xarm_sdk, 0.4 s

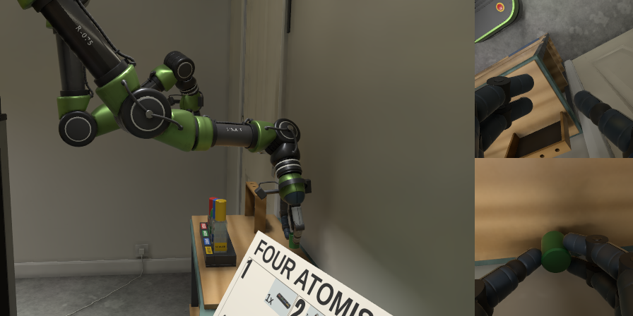R 645 -111 901, 12 5 -99, 0 100 5, 17, tips 0 -18 145, 12 17 146, -12 17 146. L 421 339 1078, 0 0 -100, 57 82 0, 35, tips 0 26 145, 12 -26 146, -12 -26 147. Base. Camera 346 -1087 1251, 16 97 -16, 99 -15 3
right.set_servo_cartesian([644.6, -110.6, 900.7, 177.1, 7.1, 179.9])
right.set_gripper_position(118)
right.move_thumb(0.0, -17.9, 144.6)
right.move_index(11.5, 16.6, 146.5)
right.move_middle(-11.5, 16.7, 146.4)
left.set_servo_cartesian([421.0, 339.5, 1077.8, 179.9, -0.3, 145.1])
left.set_gripper_position(236)
left.move_thumb(0.0, 26.3, 144.9)
left.move_index(11.5, -25.7, 146.3)
left.move_middle(-11.5, -25.9, 146.5)
base.move(0.0, 0.0, 0.0)

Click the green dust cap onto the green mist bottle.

right.set_servo_cartesian([567.9, -53.1, 956.7, 177.2, 6.9, 196.7])
right.set_gripper_position(17)
right.move_thumb(0.0, -12.4, 143.0)
right.move_index(11.5, 12.1, 145.0)
right.move_middle(-11.5, 11.8, 145.0)
left.set_servo_cartesian([420.5, 339.5, 1078.0, 179.9, -0.2, 145.1])
left.set_gripper_position(234)
left.move_thumb(0.0, 26.4, 144.9)
left.move_index(11.5, -25.8, 146.2)
left.move_middle(-11.5, -26.0, 146.5)
base.move(-0.1, 0.0, 0.0)
